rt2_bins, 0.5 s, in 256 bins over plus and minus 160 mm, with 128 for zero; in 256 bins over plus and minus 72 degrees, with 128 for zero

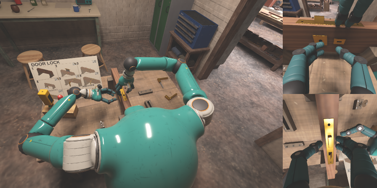R 383 -4 206, 11 11 -99, -1 99 11, 33, tips 0 -28 145, 12 23 146, -12 22 146. L 410 57 148, -1 -91 -42, -100 1 0, 29, tips 0 24 145, 12 -23 146, -12 -23 146. Base. Camera -170 162 856, 58 -31 -75, -35 -93 11

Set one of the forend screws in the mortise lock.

0 130 125 141 128 129 126 193 128 134 128 128 128 128 128 128 128 128 128 128 128 128 128 195 128 128 128 128 128 128 128 128 128 128 128 128
